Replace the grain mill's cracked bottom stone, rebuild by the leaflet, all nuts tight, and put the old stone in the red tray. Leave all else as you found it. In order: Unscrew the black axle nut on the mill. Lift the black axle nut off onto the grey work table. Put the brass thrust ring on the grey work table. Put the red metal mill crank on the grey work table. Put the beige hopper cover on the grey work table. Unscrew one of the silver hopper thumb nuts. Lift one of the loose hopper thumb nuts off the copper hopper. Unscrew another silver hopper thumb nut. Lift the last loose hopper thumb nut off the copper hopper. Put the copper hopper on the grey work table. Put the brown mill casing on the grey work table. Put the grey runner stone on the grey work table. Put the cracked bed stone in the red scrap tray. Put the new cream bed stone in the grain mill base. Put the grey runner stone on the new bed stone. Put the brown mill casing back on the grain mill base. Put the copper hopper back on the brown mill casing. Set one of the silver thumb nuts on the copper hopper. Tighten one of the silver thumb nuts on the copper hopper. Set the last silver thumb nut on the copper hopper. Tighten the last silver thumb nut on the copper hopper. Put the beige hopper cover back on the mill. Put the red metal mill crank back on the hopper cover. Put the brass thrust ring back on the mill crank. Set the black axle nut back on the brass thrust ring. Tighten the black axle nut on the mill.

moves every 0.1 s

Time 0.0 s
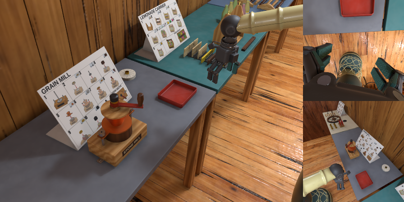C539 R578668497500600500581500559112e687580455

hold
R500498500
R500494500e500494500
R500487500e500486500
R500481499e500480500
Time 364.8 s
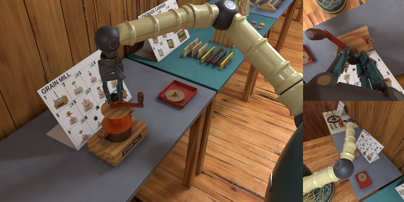C539 R465658450500600500402500478030e571602508

R500500499500553500500
R500500499500553499500e503484491
R500500499500553499500
R500500499500553499500e503485491
R500500499500553499500
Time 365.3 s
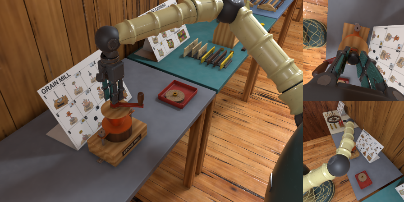C539 R465658450499600500429499571030e573593503

R500500499500553499500e503483488
R500500499500554499500
R500500499499555499500e504482486
R500500499499555499500
R500500499499556499500e503481484
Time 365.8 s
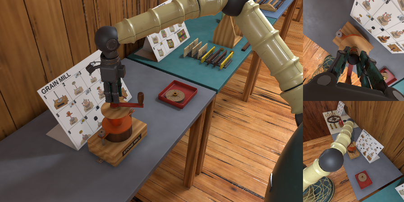C539 R465658450500600500524500597030e575583495

R500500498499556500500
R500500498499555500500e503481481
R500500498499555500500
R500500498500555500500e503480477
R500500498500555500500
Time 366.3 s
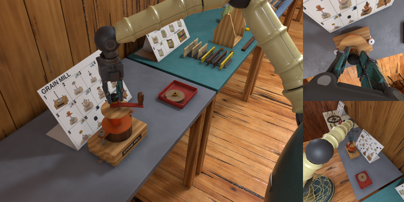C539 R465658450500600500596500527030e577572483

R500500498500556500500e502480472
R500500498500556500500
R500500498500554500500e501482467
R500499498500544500500
R500499498500531500500
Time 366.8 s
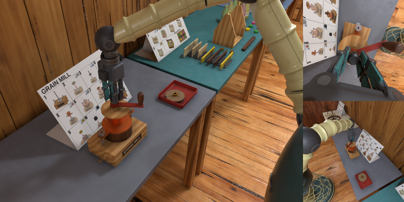C539 R465658450500600500576500434030e577562467

R500499498500517500500
hold
hold
R500499498500477500515e499509519
R500499498500455500514
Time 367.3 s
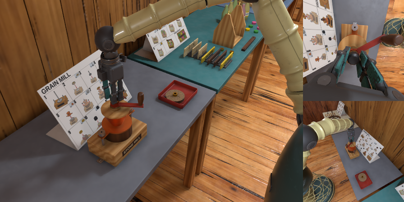C539 R465658450500600500574500432032e577561467

R500500499499446500500e499519535
R500500500500446500500e499521535
R500500500500447500500
R500500500500447500500e498521529
R500500500500447500500
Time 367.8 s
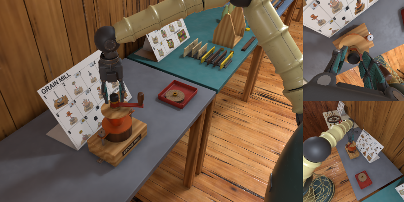C539 R465658450500600500596500526044e577572484

R500500500500447500500e497521525
R500501500500447500500
R500500500500447500500e497521521
R500500500500447500500
R500500500500447500500e497521517
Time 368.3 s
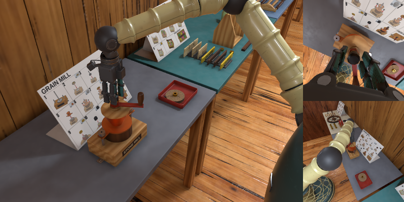C539 R465658450500600500529500596044e575583495

R500500499500447500500
R500500500500447500500e496520515
R500500499500447500500
R500501499499447500500e496519513
R500500500500448500500
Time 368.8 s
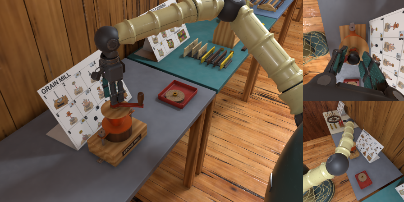C539 R465658450500600500434500576044e573593503

R500500500500450500500e496517510
R500500499500459500500
R500501500500472500500
R500500499500486500500
hold
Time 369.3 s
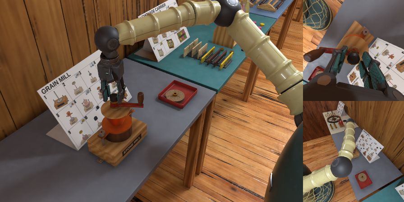C539 R465658450500600500402500521044e572599506

hold
R500500500
R500500500500500500460
R500499500500500500460
R500500500500500500460
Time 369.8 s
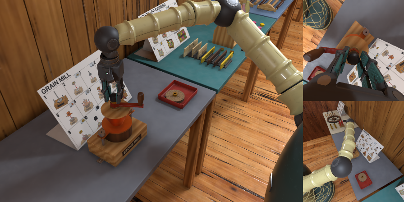C539 R465658450500600500402500521031e572599506

R500500500500500500490
R500500500500504500490e500502501
R500500499500523500490e501496498
R500500499500542500500
R500500499500551500500e504484491
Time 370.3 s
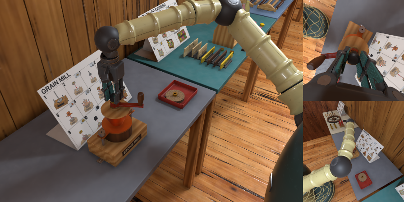C539 R465658450500600500414500551030e572596505

R500500499500553500500
R500500499500553500500e504483489
R500500499500553499500
R500500499500553499500e503482486
R500500499500553499500
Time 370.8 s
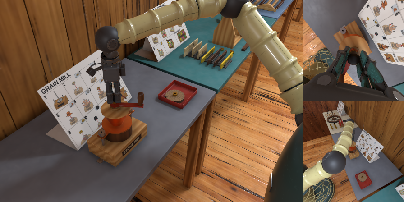C539 R465658450499600500497500600030e575587498

R500500499500553499500e503482484
R500500499500553499500
R500500499500553499500e503481482
R500500499500553499500
R500500499500553500500e502480478
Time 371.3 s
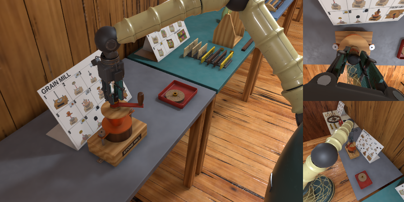C539 R465658450500600500583500556030e576576488

R500500499500553499500
R500500499500553499500e501481474
R500500499500553499500
R500500499500553499500e501482470
R500499499500551499500
